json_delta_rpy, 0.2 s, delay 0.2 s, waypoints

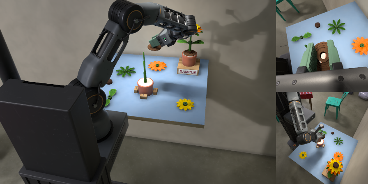R 506 -156 1079, 17 83 -54, 98 -20 1, 24. Base. Camera -589 -400 1668, 75 24 -62, 25 -97 -6

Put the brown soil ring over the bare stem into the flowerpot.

{"arm": {"position": {"x": -37.2, "y": 42.7, "z": 6.7}, "rotation": {"roll": 0.4, "pitch": 0.1, "yaw": 2.4}}}
